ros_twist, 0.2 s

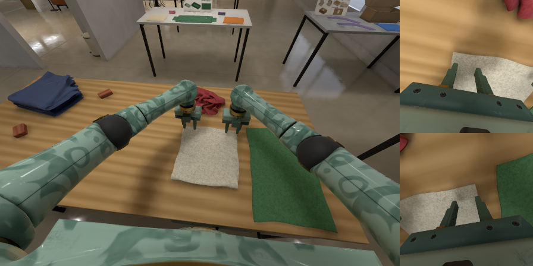R 558 -111 880, 1 0 -100, -5 -100 0, 41. L 569 93 880, 1 -1 -100, -7 -100 1, 40. Base. Camera 122 6 1422, 60 5 -80, 8 -100 0

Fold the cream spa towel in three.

right_twist: {linear: {x: 0.040, y: -0.001, z: -0.033}, angular: {x: -0.02, y: -0.13, z: 0.00}}
right_gripper: {position: 0.041}
left_twist: {linear: {x: 0.036, y: -0.006, z: -0.032}, angular: {x: -0.04, y: -0.13, z: 0.00}}
left_gripper: {position: 0.040}
cmd_vel: {linear: {x: 0.000, y: 0.000}, angular: {z: 0.00}}
